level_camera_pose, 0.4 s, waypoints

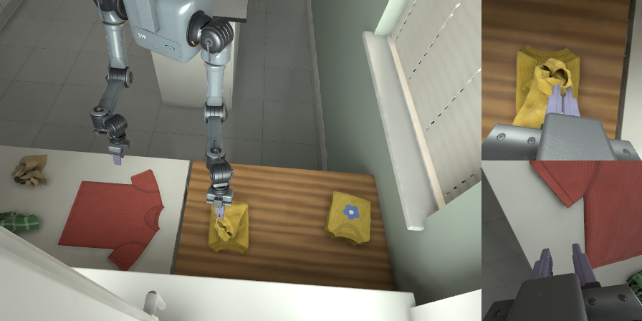R -488 1213 761, -17 97 -17, -3 -18 -98, 34. L -25 1177 486, 0 91 -41, -99 7 14, 5. Base. Camera 2093, 4 84 53, 100 -5 0
R378803440483597483497482402034 L494794371500591459401507514005 B500500500

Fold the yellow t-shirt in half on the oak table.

L495793374502591458401508513007
